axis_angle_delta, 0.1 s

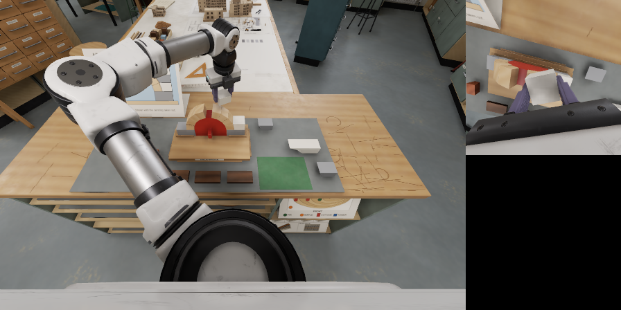R 818 39 206, 15 8 -99, 45 -89 0, 49. Base. Head 0 55. Camera 242 0 634, 57 0 -82, 0 -100 0

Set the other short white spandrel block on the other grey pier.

position: -0.5 5.6 0.6; rotation: 0.00 0.00 1.00 17.0; gripper: 4.0
base: 0.0 0.0 0.0
